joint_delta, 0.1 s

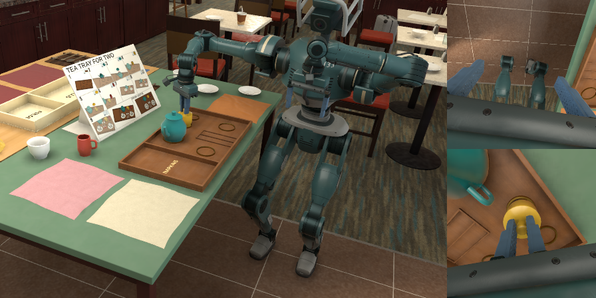R joints 78 92 -78 115 -90 89 -137, 345 -439 78, 0 0 -100, -33 -94 0, 16. L joints 120 29 -94 99 -63 96 -109, 408 84 259, 0 0 -100, 0 -100 0, 110. Torso joints 333. Base. Camera 1682 444 810, -77 -40 -49, -49 87 8

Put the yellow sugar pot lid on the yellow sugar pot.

R500500500500500500500524 B500500500
